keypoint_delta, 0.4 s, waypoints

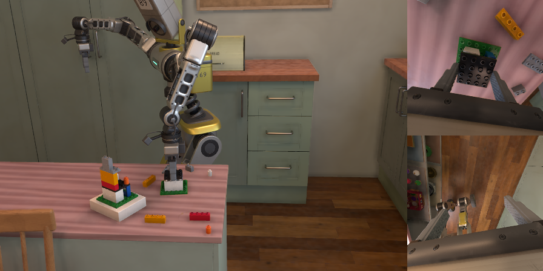R -578 421 2053, 0 100 0, -31 0 95, 110. L -124 660 1367, 0 100 0, -4 0 100, 63. Base. Camera 725, -1 36 93, 100 3 0

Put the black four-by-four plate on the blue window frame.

L500501502501500490500500510 B500500500
